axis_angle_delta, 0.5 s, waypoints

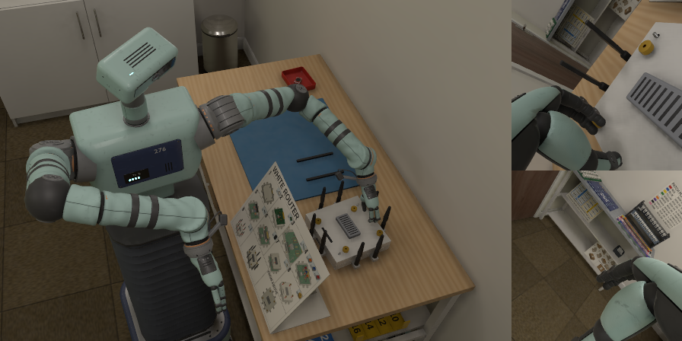R 477 41 349, 0 0 -100, 100 0 0, 81, tips 13 -10 103, 18 89 104, 3 90 105. L 280 643 95, 1 11 -99, -100 6 0, 33, tips 13 -17 104, 18 -62 105, 3 -62 106. Base. Camera 1029 -122 1405, -61 28 -74, 40 92 2

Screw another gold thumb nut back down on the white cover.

right position: 0.0 0.0 0.0; rotation: -0.73 0.68 0.08 0.2
left position: -6.3 -1.3 -0.2; rotation: -0.16 0.07 -0.99 5.2; gripper: 3.2; thumb: 0.1 0.0 0.0; index: 0.0 0.0 0.0; middle: 0.0 0.0 0.0
base: 0.0 0.0 0.0
